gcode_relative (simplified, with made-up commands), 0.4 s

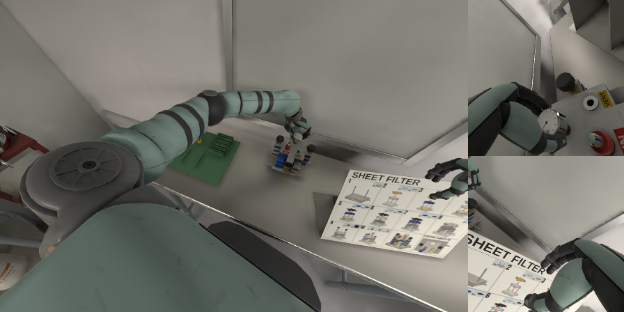R 444 -270 336, 0 0 -100, 100 1 0, 43, tips 12 12 104, 18 67 105, 3 67 106. L 608 58 165, 1 2 -100, -59 81 1, 35, tips 13 -16 104, 17 -64 105, 3 -64 105. Base. Head 33 54. Camera 58 38 673, 50 32 -81, 54 -84 0

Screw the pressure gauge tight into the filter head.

T1 G91 G1 X0.0 Y0.0 Z0.0 A0.0 B0.0 C0.0 S42.7
T2 G91 G1 X-0.1 Y-1.0 Z-0.1 A-0.2 B-0.1 C3.4 S38.3
T2 M100 (thumb) 0.0 15.2 3.1
T2 M100 (index) 0.6 -13.2 2.0
T2 M100 (middle) -0.4 -9.3 1.9
